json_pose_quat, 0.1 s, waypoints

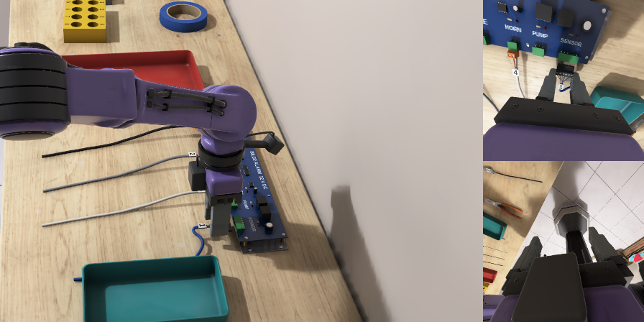R 420 55 1128, 0 0 -100, 0 -100 0, 94. L 392 684 834, 1 1 -100, 73 -69 0, 29. Camera 846 -79 1645, -38 69 -61, 84 54 8
{"right": {"position": [0.420, 0.055, 1.128], "rotation": [0.000, -1.000, 0.000, 0.000], "gripper": 0.094}, "left": {"position": [0.392, 0.684, 0.834], "rotation": [0.001, -0.919, -0.395, -0.005], "gripper": 0.029}}

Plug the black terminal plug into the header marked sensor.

{"left": {"position": [0.395, 0.688, 0.834], "rotation": [0.000, -0.918, -0.396, -0.006], "gripper": 0.020}}
